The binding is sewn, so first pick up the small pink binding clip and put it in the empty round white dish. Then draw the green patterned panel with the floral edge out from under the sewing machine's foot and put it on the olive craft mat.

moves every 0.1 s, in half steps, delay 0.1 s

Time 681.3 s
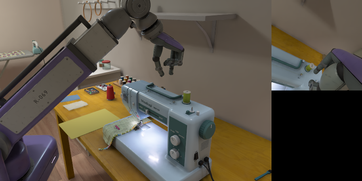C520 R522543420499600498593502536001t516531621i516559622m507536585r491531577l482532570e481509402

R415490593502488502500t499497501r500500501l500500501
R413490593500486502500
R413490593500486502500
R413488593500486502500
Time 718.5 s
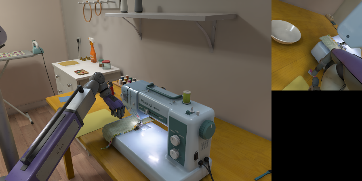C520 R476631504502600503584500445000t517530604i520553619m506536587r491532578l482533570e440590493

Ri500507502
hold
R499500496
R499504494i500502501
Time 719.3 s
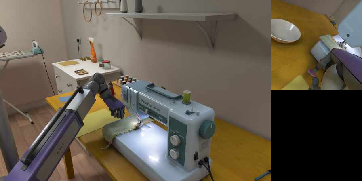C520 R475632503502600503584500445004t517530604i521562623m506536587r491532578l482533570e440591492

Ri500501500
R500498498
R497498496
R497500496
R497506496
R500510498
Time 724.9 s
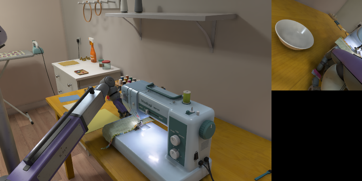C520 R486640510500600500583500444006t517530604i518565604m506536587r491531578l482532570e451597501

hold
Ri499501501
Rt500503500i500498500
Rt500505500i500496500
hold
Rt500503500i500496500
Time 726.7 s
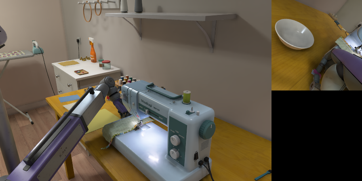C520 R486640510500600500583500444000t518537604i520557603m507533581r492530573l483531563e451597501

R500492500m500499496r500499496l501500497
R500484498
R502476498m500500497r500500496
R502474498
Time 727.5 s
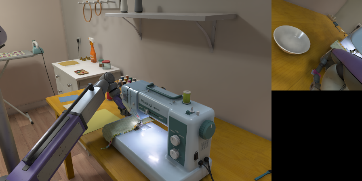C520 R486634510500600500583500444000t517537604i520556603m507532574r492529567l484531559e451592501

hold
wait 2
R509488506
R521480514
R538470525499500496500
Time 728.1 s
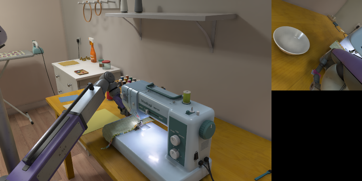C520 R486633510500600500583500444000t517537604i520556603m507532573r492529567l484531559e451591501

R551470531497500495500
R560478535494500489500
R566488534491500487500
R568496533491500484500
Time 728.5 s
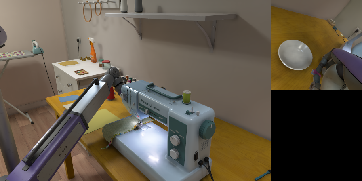C520 R495628516503600498582496444000t517537604i520556603m507532573r492529567l484531559e458587508

R570500533491500484500
R561516529493500487500
R550530525494500491500
R532538516497500495500
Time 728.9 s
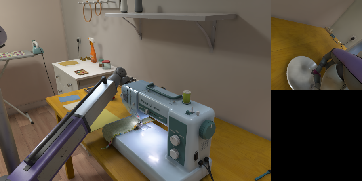C520 R508629522512599492582485444000t517537604i520556603m507532573r492529567l484531559e466590517

R516536509
R504532501
R500528500
R500518498
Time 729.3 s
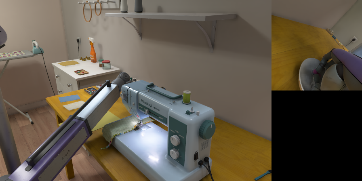C520 R512636524514598490581483444000t517537604i520556603m507532573r492529567l484531559e469597520

hold
R500500498
Rt501504498i500497499
hold
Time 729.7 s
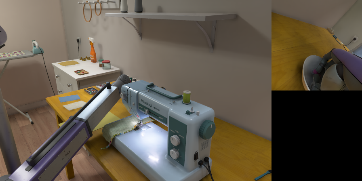C520 R512638524514598490581483444000t517537604i520556603m507532573r492529567l484531559e469600520

Rt500502498i500498499r500500499l500500501
R502500498t499500500i501500500r500501500l499500500
Rt500499500r500500501l501500500
Ri500501500r500499500l501500500
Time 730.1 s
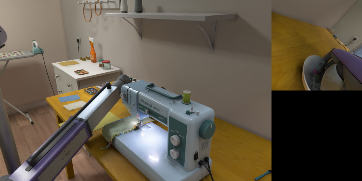C520 R512638524514598490581483444000t517537604i519557604m507532573r492529567l483531559e469600520

Rt500498500r500499500l501500500
Rt500497501i499502500r500500499
Rt500493502i499505501
Rt500492502
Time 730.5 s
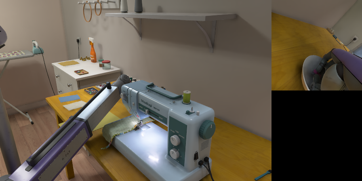C520 R513638524514598490581483444000t517537604i519558604m507532573r492528568l484531559e469599520

Ri500506501
Rt500492501
Rt500492501i500505501
Rt500491501
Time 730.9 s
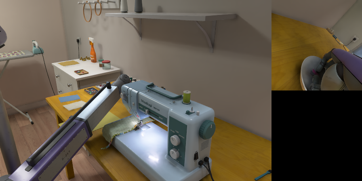C520 R513638524515598490581483444000t518535603i519561603m507532573r492529567l484531558e469599520

Rt500492501
R500506500t500497502i499503502m500504514r499503511l499502512
R500492500t500500501i500497500m500504512r499502509l499501511
R498474498t501507498i501490496m500502506r499501504l500501506
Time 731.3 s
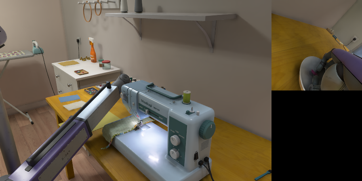C520 R513637524515598490581483444000t518533602i519562603m507533576r492529570l483531561e469599520

R493442495500500498500t502514494i503485491m500499496r500499496l501500497
R482418491497498496500t500498502i499505502m500501503r500501502l500501502
R460416486494498491500t499494503i498510505m500501503r500501503l500500504
R441428479491498485500r500501503l499501505
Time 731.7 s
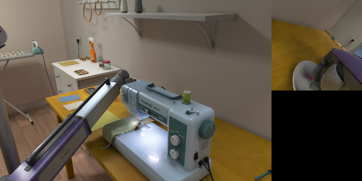C520 R511629524515598490581482445000t519540600i520553599m507534582r492530574l483531565e468592520

R441450479491498485500m499501502r500500501
R454466483492498489500
R476484491495498495500
hold
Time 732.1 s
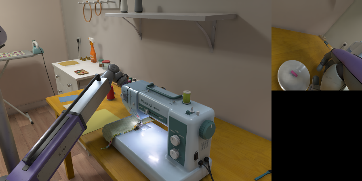C520 R502618520523596485580472447001t518533604i518563605m506536586r492531578l482532570e456586518

hold
R500498498
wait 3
Rt500496504i499505505
Rt500487511i497517513
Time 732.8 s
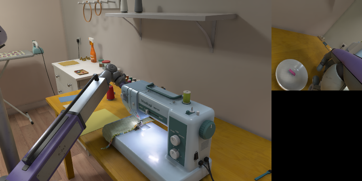C520 R500617520524596484580471448001t518533604i518563605m506536587r492531578l482532570e454586517

Rt500472517i497532514
Rt499465515i498531509
Rt498471507i500524501
Rt498482501
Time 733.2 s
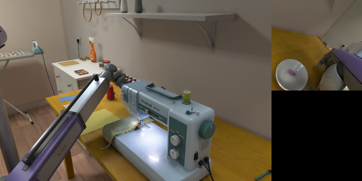C520 R500617520524596484580471448041t518508621i515592620m506536587r492531578l482532570e454586517

hold
Rt499497500
Rt499497499i506493503
Rt499496499i506483504
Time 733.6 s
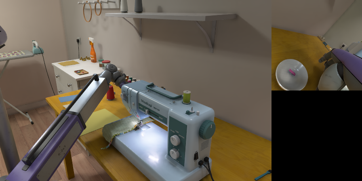C520 R500617520524596484580471448065t515490622i516603618m506536587r492531578l482532570e454586517

Ri505485504
Ri503491502
Ri502492501
Ri501491501
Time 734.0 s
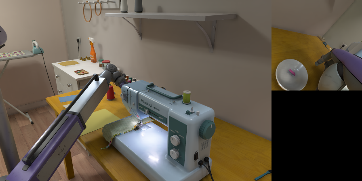C520 R500617520524596484580471448060t515487621i522587623m506536587r492531578l482532570e454586517

Ri500491501
Ri499492501
Ri499489500
Ri499488499
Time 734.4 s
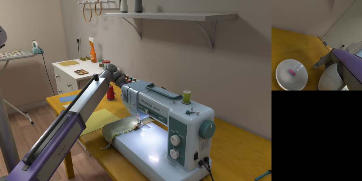C520 R500617520524596484580471448055t515487621i522576624m506536587r492531578l482532570e454586517

Ri499487499
Ri499489499
Ri499492499
hold
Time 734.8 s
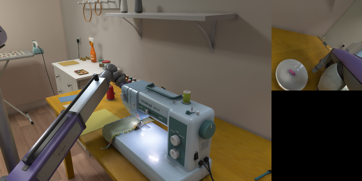C520 R500617520524596484580471448047t515487621i521561623m506536587r492531578l482532570e454586517

R495496495500500498500
R483494487499500496500
R462490473496498493500
R442486457494498489500
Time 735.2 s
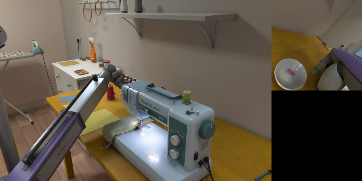C520 R499617519526595484580470448046t515487621i521558622m506536587r492531578l482532570e453586517

R423482444491496484500
R414480438488496482500
R413480434488496482500
R414482428489498484500
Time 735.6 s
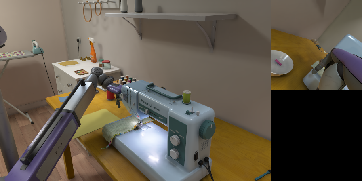C520 R485613509536591479577458452046t515487621i521558622m506536587r492531578l482532570e438588508

R423488420489498484500
R437496409489500486500
R456506403491500487500
R474512401494502491500
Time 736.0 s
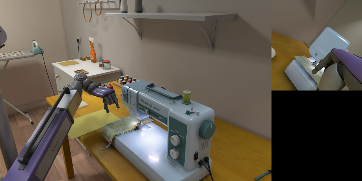C520 R472612493545585474573448457046t515487621i521558622m506536587r492531578l482532570e422592494

R487516415494502493500
R495512436
R500508459497502496500
hold
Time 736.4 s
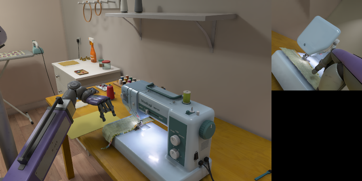C520 R469614478549582471571443458046t515487621i521558622m506536587r492531578l482532570e418598479

hold
hold
R506508491
R511516484
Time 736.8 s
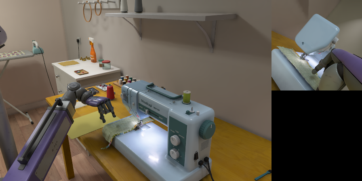C520 R469614477549582471570442458046t515487621i521558622m506536587r492531578l482532570e418599477

R514524477
R514528479
R511528484
R507526493
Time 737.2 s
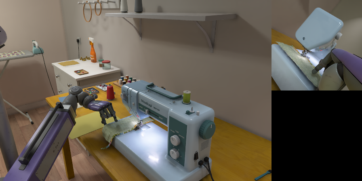C520 R472619473549582471570443458046t515487621i521558622m506536587r492531578l482532570e419602474

R497516505
R491506514
R484500522
R485500526
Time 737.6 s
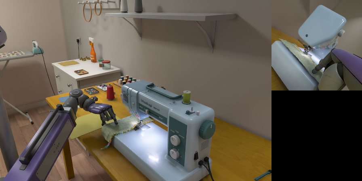C520 R471622475550582471570442458046t515487621i521559622m506536587r492531578l482532570e419605474

R485500526
R486500521
R490500512
hold
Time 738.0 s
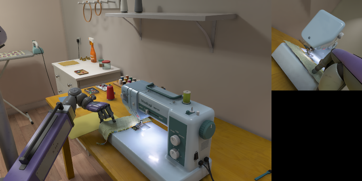C520 R468622479550582471570442458046t515487621i521559622m506536587r492531578l482532570e417605479

hold
hold
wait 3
Rt500505501i500492498
Rt502519501
